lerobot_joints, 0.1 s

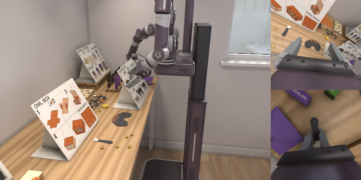R joints 44 82 13 55 -7 45 -15, 353 -498 816, -25 11 -96, 40 92 0, 26. L joints 88 19 22 137 73 49 35, 228 371 1104, 72 -21 -66, 10 -91 39, 94. Torso joints 849. Base. Camera -26 1572 1478, 17 -93 -33, -98 -18 0
{"right_j1.pos": 43.8, "right_j2.pos": 81.8, "right_j3.pos": 12.8, "right_j4.pos": 54.8, "right_j5.pos": -7.5, "right_j6.pos": 45.5, "right_j7.pos": -14.5, "right_grip.pos": 28, "left_j1.pos": 88.5, "left_j2.pos": 18.6, "left_j3.pos": 22.0, "left_j4.pos": 136.6, "left_j5.pos": 73.3, "left_j6.pos": 49.4, "left_j7.pos": 35.3, "left_grip.pos": 100, "t1.pos": 848.8, "forward.pos": 0.0, "left.pos": 0.0, "turn_left.pos": 0.0}

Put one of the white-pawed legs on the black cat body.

{"right_j1.pos": 43.7, "right_j2.pos": 82.0, "right_j3.pos": 12.8, "right_j4.pos": 54.6, "right_j5.pos": -7.4, "right_j6.pos": 45.6, "right_j7.pos": -14.5, "right_grip.pos": 0, "left_j1.pos": 88.5, "left_j2.pos": 18.6, "left_j3.pos": 22.0, "left_j4.pos": 136.6, "left_j5.pos": 73.3, "left_j6.pos": 49.4, "left_j7.pos": 35.3, "left_grip.pos": 100, "t1.pos": 848.8, "forward.pos": 0.0, "left.pos": 0.0, "turn_left.pos": 0.0}
